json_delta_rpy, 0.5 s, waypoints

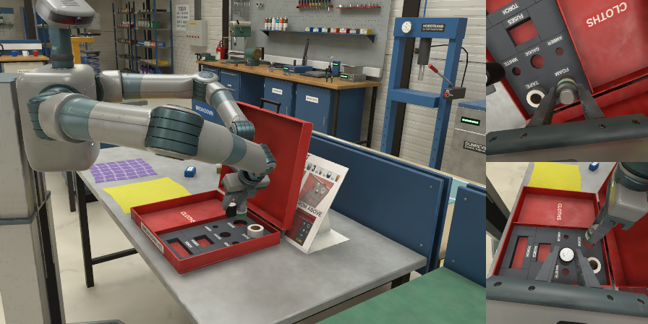R 550 -163 974, -20 63 -75, 95 31 0, 35. L 599 -36 915, -1 0 -100, -14 99 0, 47. Base. Camera 377 -1386 1513, 16 94 -31, 99 -16 2

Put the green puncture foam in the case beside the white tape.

{"right": {"position": {"x": 0.0, "y": 0.3, "z": 0.0}, "rotation": {"roll": -0.1, "pitch": 0.0, "yaw": 0.0}, "grip": 0.23}, "left": {"position": {"x": 2.0, "y": -0.4, "z": -17.1}, "rotation": {"roll": -0.1, "pitch": -0.5, "yaw": 0.1}, "grip": 0.34}, "base": {"forward": 0.1, "left": 0.0, "turn_left": 0.0}}
